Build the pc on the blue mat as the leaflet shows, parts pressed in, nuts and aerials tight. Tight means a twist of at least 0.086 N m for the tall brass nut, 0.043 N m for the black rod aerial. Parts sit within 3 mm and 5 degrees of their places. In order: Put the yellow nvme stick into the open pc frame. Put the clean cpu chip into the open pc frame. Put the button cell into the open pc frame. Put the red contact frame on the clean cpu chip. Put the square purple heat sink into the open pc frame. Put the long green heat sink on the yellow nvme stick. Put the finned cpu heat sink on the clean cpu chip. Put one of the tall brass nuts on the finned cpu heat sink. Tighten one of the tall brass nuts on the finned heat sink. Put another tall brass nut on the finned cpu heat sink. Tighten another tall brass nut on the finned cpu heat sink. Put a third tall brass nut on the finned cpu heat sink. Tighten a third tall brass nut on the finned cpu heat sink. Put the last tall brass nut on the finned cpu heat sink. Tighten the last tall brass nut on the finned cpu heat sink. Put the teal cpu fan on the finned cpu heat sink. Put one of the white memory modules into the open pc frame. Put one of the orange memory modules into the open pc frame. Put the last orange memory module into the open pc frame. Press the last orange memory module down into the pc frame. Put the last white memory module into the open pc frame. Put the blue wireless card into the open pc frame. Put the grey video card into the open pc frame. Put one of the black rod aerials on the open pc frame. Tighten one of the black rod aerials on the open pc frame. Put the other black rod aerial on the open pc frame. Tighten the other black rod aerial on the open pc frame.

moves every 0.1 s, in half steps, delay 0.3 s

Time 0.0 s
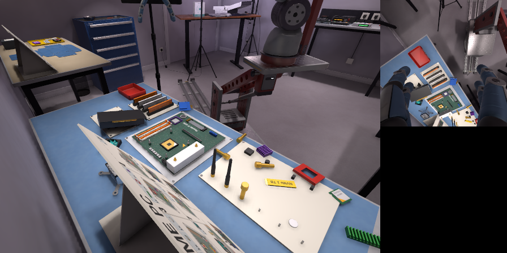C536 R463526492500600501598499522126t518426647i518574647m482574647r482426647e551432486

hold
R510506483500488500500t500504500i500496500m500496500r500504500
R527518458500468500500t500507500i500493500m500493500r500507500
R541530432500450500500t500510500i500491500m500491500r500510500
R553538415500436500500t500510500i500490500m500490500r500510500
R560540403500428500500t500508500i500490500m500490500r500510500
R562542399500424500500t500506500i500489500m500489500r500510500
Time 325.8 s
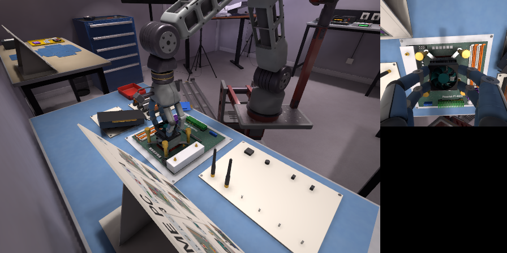C536 R481588370499600500433499574052t518466646i518534646m482534646r482466646e551491422

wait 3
R499502502498500499500
R499506502499498497500
R498510503499496497500
R498512503499496497500
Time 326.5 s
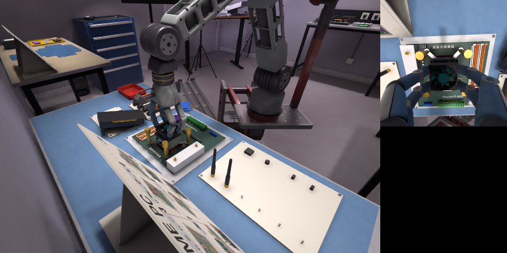C536 R481589369500600500433499574052t518466646i518534646m482534646r482466646e550491422

R501512503
R500512500
R500510500
R500514500
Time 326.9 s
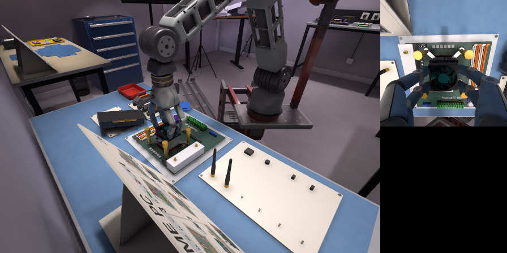C536 R480590370501600500431501573052t518466646i518534646m482534646r482466646e549492422

R500518500
R502522501
R502526501
R502530501
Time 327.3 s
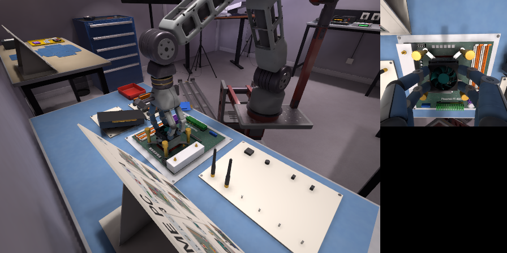C536 R480592370501600500431501573052t518466646i518534646m482534646r482466646e549492422

R502534501
R502534501
R498502499500500500500
R500502500
R502506501
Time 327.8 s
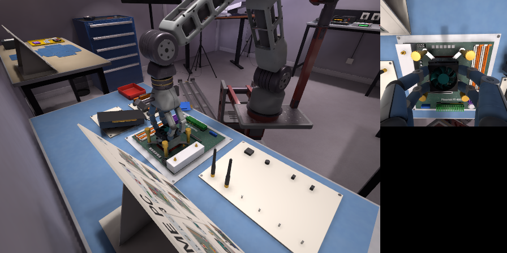C536 R480592370501600500431501573051t518466646i518534646m482534645r482466645e549492422

hold
hold
hold
R502504501
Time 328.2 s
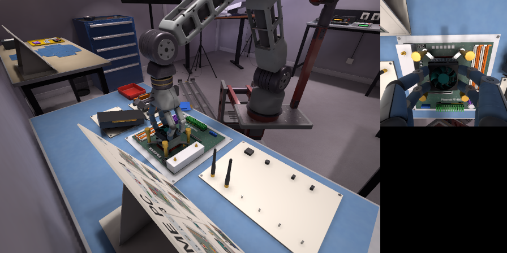C536 R480592370501600500431501573051t518466646i518534646m482534646r482466645e549492422

R503508502499500497500
R503514502
R503520499501500498500
R503524499
R504526500
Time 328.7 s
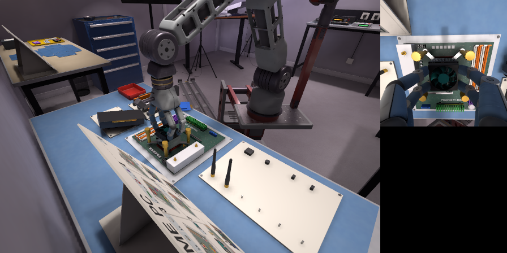C536 R480592370501600499431502573051t518466646i518534646m482534646r482466645e549492422

R503524502
hold
hold
R503512502t500513497i500480496m500480496r500520496
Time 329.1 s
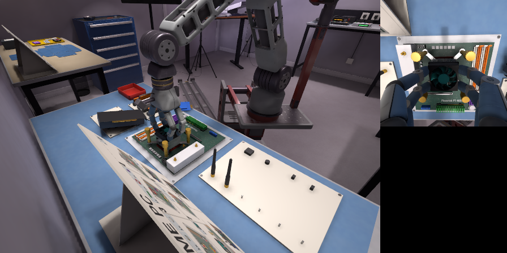C536 R480592370501600499431501573051t518466646i518534646m482534645r482466645e549492422

R503502502t500502500i500496500m500496500r500504500
R503500502t500499500i500500501m500500501r500499500
Ri500501500m500501500
R502494501
R502484501t500499500r500500499
R500474500t500496500i500503500m500503500r500497500
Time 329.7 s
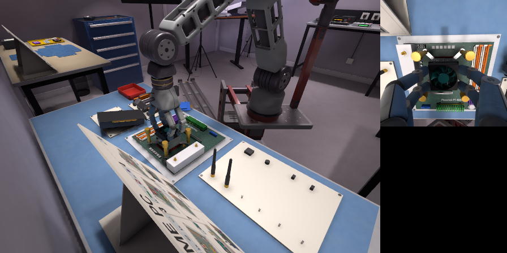C536 R480592370501600499431501573054t518465646i518535646m482535646r482465646e549492422

R501472498t500495500i500505500m500505500r500495500
R501482498r500496501
R500494500m500502500r500497501
Rt500499501
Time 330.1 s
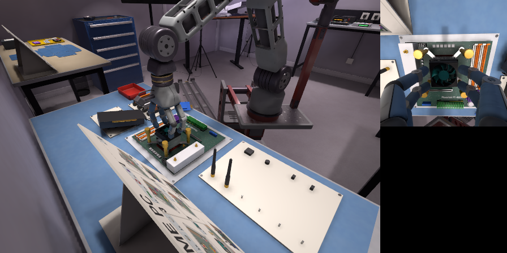C536 R481589370502600499431502573057t518463646i518537646m482537646r482464645e550492422

hold
R498498503t500502500i500498500m500498500r500502500
R490492529t500506500i500494500m500495500r500506500
R480484560t500509500i500491500m500491500r500509500
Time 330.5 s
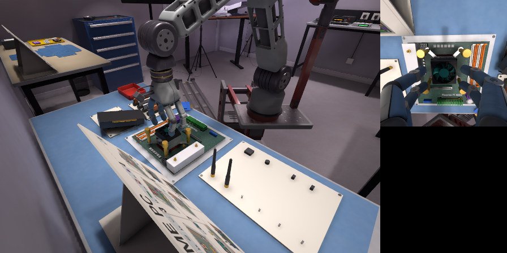C536 R481587370502600499431502573066t518459646i518541646m482541646r482459646e550491423

R469488591t500510500i500489500m500489500r500511500
R464496608500502500500t500511500i500489500m500488500r500511500
R459500620t500511500i500489500m500489500r500512500
R458502621502502501500t500511500i500489500m500489500r500512500
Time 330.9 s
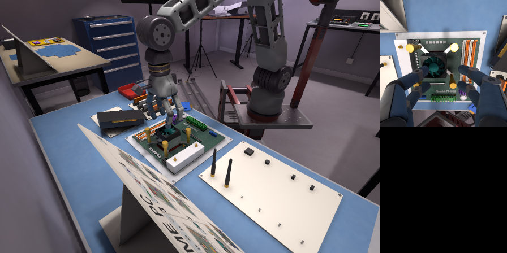C536 R478585379502600499431502573053t518466647i518535646m482535646r482465646e551490426

R458502621502504501500t500503499i500497499m500497499r500503499
R458500621t500510497i500486496m500486496r500514496
R457500623502502501500t500502500i500499500m500499500r500502500
R459504620502502501500t500502501i500498501m500498501r500502501
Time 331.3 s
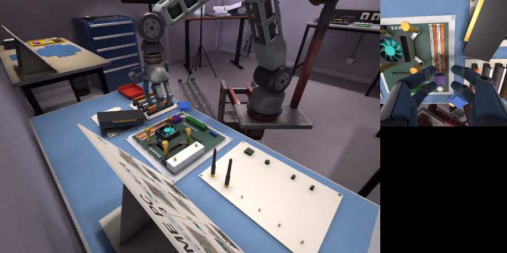C536 R469585404502600499432502574026t518480647i518522646m482521646r482479647e550488436

R468524601502500501500t500501500i500498500m500498500r500503500
R475544576502496501500t500512496i500483494m500483494r500517494
R486556545t500500501i500500501m500500501r500499501
R494552519
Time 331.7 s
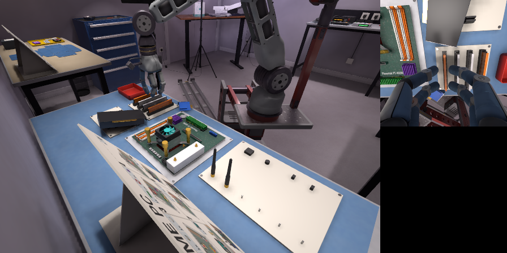C536 R461586430501600499434502575019t518483646i518518646m482517646r482483646e546488445

R500532504
R499512502
hold
hold
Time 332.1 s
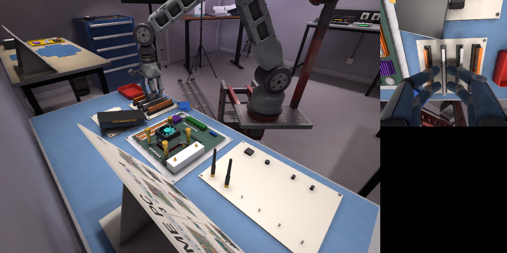C536 R458596438501600499432501574014t518485647i518515646m482514646r482485646e541491449

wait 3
R499508497502500501500
R500514496501500503500
R499518497
R500516500
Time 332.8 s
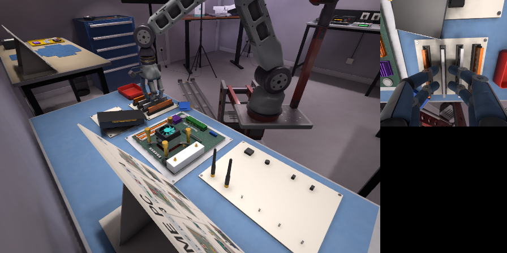C536 R458597438501600500432501574017t518484647i518517646m482516646r482483647e540491449

R500516500
R500512500
hold
R500502500
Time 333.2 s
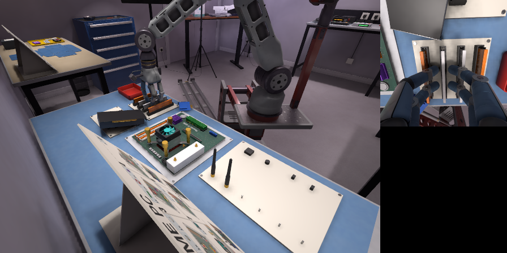C536 R458601438500600500432500574017t518484647i518517646m482516646r482483647e539492448

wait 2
Rt500504500i500497500m500497500r500504500
Rt500506500i500495500m500495500r500505500
Rt500506500r500505500
Rt500506500i500495500m500495500r500506500
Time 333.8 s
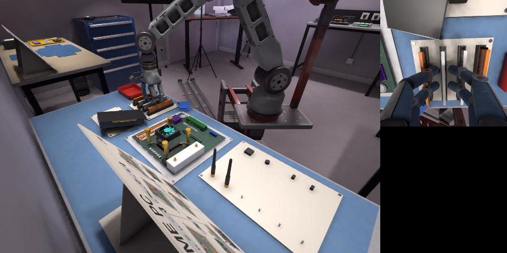C536 R458602438500600500432500574017t518484647i518517646m482516646r482483647e539492448

Rt500506500i500495500m500495500r500506500
Rt500501500i500495500m500495500r500506500
Rt500503499i500498499m500498499r500502499
Rt500512493i500485492m500484492r500515492
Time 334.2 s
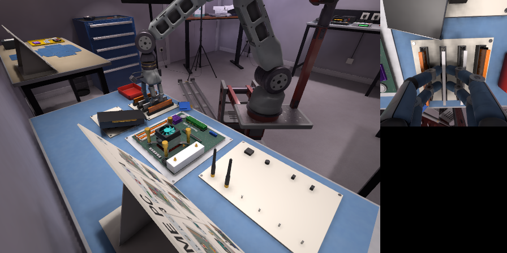C536 R458602438500600500432500574005t518491647i518512647m482511647r482490647e539492448

Rt500522488i500472484m500472484r500529483
Rt500528483i500464476m500464476r500536475
Rr500535476
R500500500t500526484
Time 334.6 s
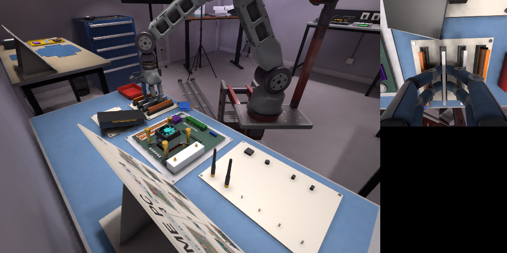C536 R458602438500600500432500574001t518492647i518510646m482510646r482492646e539492448

Rr500534477
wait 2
R502470492
R504436481500502500500
R505408471500506500500
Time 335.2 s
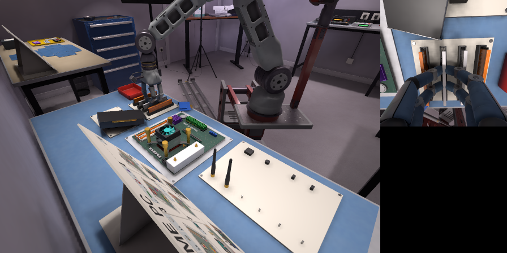C536 R458602438500600500432500574000t518493646i518510646m482509646r482493646e538492448

R505402459500508500500
R511426428500504500500
R517464397500496500500
R520490380500492500500
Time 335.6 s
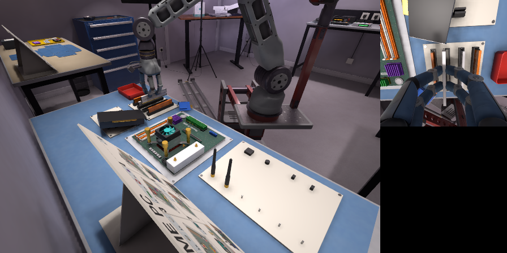C536 R459587433500600500434500576000t518493646i518510646m482509646r482493646e543489447

R522498377501492498500
R520502376498492499500
R519510382498494499500
R517536406
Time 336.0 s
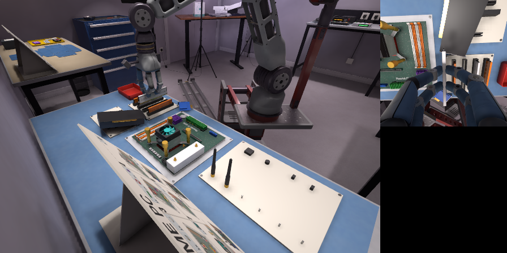C536 R462580411499600501432499574000t518493646i518510646m482509646r482493646e547488441

R512562435500504500500
R506566465
R504554481
R502530492498502499500
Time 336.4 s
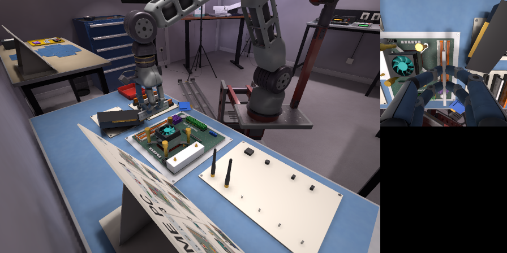C536 R466585389500600501430499572000t518493646i518510646m482509646r482493646e545491430

hold
hold
R499498502499500502500
hold
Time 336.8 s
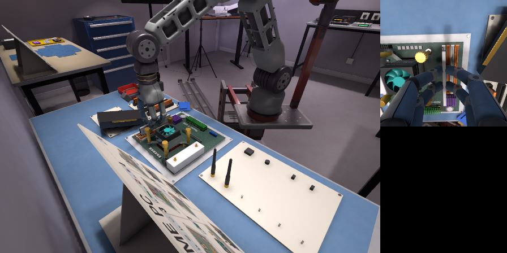C536 R467595385500600501432500573000t518493646i518510646m482509646r482493646e542494426

R500500500
hold
hold
hold
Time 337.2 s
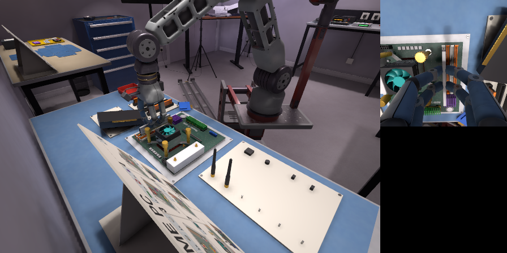C536 R466594385500600500432500573000t518493646i518510646m482509646r482493646e542494427

R500502500
R500508500500498500500
R500512500
R500512500501498498500
R500510500
R500510500
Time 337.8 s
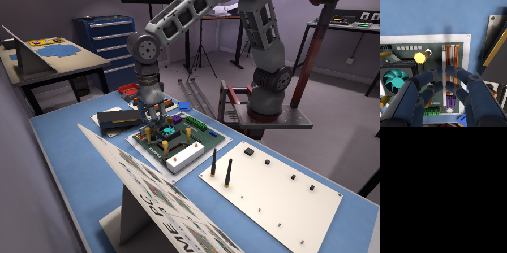C536 R466596385500600500431500573000t518493646i518510646m482509646r482493646e542494426

R500510500
R500512500
R502516501
R502518501
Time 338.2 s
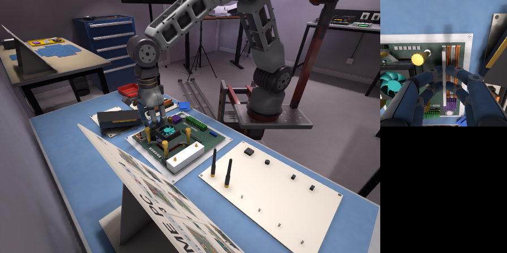C536 R466598385500600500431500572000t518493646i518510646m482509646r482493646e541495426

R502520501
R502522501
R502526501
R503530502
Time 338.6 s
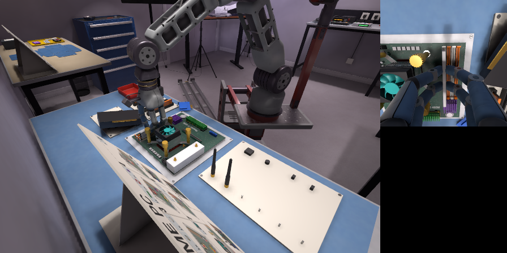C536 R466599385500600500431500572000t518493646i518510646m482509646r482493646e540496425

R503532502
R503536502
R503540502
R498502499
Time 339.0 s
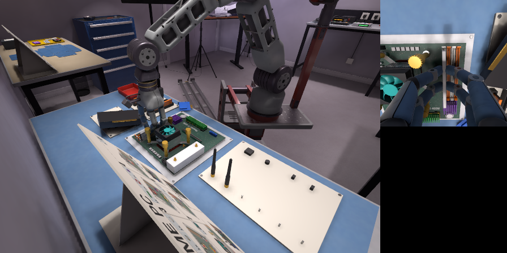C536 R466600385500600500431500572000t518494646i518510646m482509645r482493645e540496425

R500502500
R500504500
hold
hold
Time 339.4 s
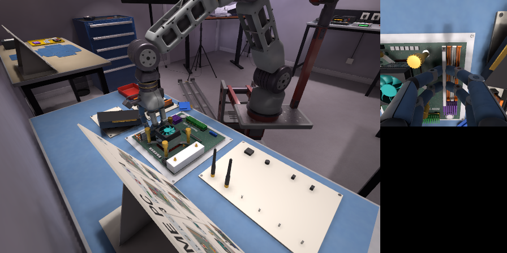C536 R466600385500600500431500572000t518494646i518509645m482509645r482493646e540496425

hold
R500500500
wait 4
R500502500t500515493i500479490m500479490r500521489
Rt500501499i500498499m500498499r500502499
R500504500t500499500i500501500m500501500r500499500
R500502500
R500494500t500500499
R500484500t500500499i500500499m500500499r500500499
R500474500t500497500i500503500m500503500r500497500
R500470500t500497500
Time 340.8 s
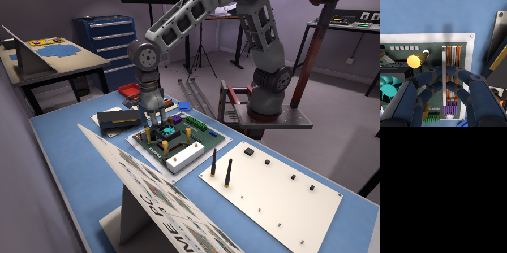C536 R466600385500600500431500572004t518491647i518512646m482512646r482491646e540496425

R500482500t500496500r500496500
R500494500t500497500r500497500
Ri500500501
Rr500499501
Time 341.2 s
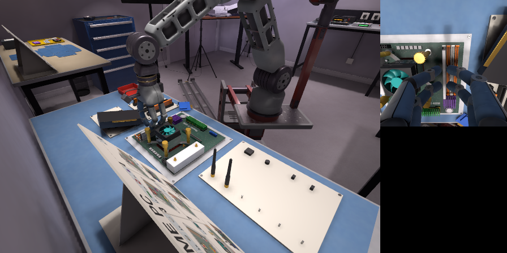C536 R466595385500600500431500572010t518488646i518514646m482514646r482488646e541495426

R500494500t500497501i500502501m500503501r500497501
R499470506i500502500
R498448520500498500500t500498500
R499452555m500501500
R500470590500500500500
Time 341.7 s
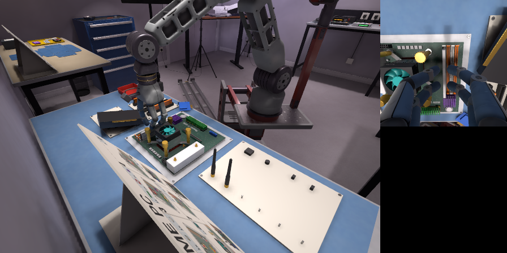C536 R466594385500600500431500572013t518485646i518515647m482515646r482485647e542494426

R498486612500502500500
R497496618500504500500
R497500623500506500500
R497506618
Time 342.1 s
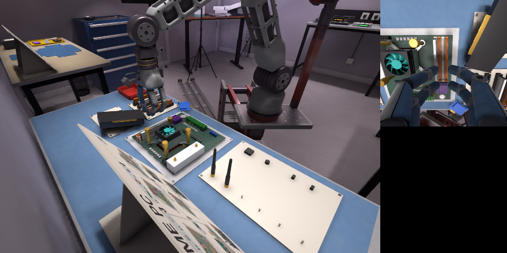C536 R466585396500600500431500572017t518483646i518516647m482517647r482484647e546490433

R498526596
R498548568
R499556538
R501550519
